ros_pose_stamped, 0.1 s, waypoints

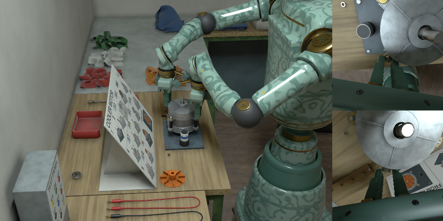R 543 -31 112, -1 1 -100, 31 95 1, 19. L 435 70 114, 1 -1 -100, -32 -95 0, 14. Base. Camera 635 1354 946, -5 -84 -53, -100 7 -1
right_pose: {position: {x: 0.5428, y: -0.0313, z: 0.1125}, orientation: {x: -0.159, y: -0.987, z: -0.003, w: 0.004}}
right_gripper: {position: 0.0190}
left_pose: {position: {x: 0.4348, y: 0.0702, z: 0.1135}, orientation: {x: 0.987, y: -0.162, z: 0.006, w: 0.003}}
left_gripper: {position: 0.0140}
base: {forward: 0.0000, left: 0.0000, turn_left: 0.000}

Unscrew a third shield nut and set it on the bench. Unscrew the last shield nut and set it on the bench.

right_pose: {position: {x: 0.5408, y: -0.0336, z: 0.1132}, orientation: {x: -0.413, y: -0.911, z: -0.003, w: 0.007}}
right_gripper: {position: 0.0140}
left_pose: {position: {x: 0.4367, y: 0.0729, z: 0.1137}, orientation: {x: 0.910, y: -0.416, z: 0.005, w: 0.001}}
base: {forward: 0.0000, left: 0.0002, turn_left: 0.000}
